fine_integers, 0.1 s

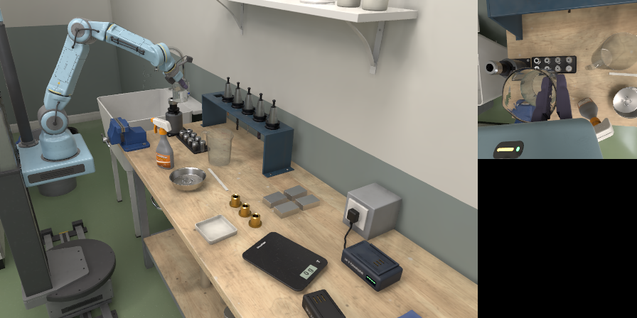R 607 -200 1204, 60 9 -80, 17 -99 1, 9. Base. Camera -28 -1747 1693, 46 76 -46, 86 -51 2
60669,-19989,120385,-29238,-2479,-9871,867,0,0,0

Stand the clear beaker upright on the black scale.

60593,-20058,120479,-29212,-2463,-9871,4,6,-6350,-1
